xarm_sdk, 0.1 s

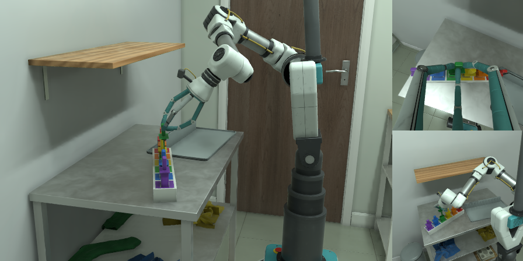R 472 309 190, 65 6 -76, -11 -98 -18, 12, tips 0 -14 199, 16 11 200, -3 3 196. Base. Camera 93 1641 567, 20 -94 -27, -98 -21 1
arm.set_servo_cartesian([472.2, 308.7, 190.0, -166.9, -38.9, -14.8])
arm.set_gripper_position(58)
arm.move_thumb(0.0, -14.2, 199.4)
arm.move_index(16.0, 10.8, 199.7)
arm.move_middle(-2.7, 2.6, 196.2)
base.move(0.0, 0.0, 0.0)

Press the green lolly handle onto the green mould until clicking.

arm.set_servo_cartesian([472.4, 308.9, 187.1, -166.6, -39.3, -15.3])
arm.set_gripper_position(0)
arm.move_thumb(1.0, -1.9, 195.4)
arm.move_index(1.1, -5.8, 192.6)
arm.move_middle(-2.6, 1.9, 196.2)
base.move(-0.1, -0.2, 0.0)
